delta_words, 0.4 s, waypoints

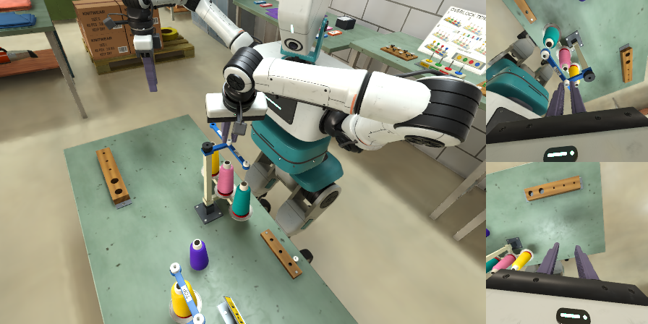R -276 451 813, 0 100 0, -21 0 98, 40. L -9 448 548, -10 92 39, -98 -2 -20, 15. Base. Camera 1499, 4 70 71, 100 -6 0

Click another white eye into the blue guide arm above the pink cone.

R right 0 L left 2 down 3 away 18 tipaway 0 close 14 B500500500
